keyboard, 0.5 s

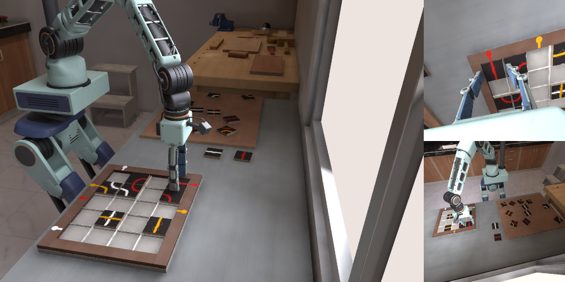R -85 528 817, 0 100 0, -19 0 -98, 64. Base. Camera 573, 1 45 89, 100 -2 0

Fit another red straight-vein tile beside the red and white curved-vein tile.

> d9 r31 w27 q2 z6
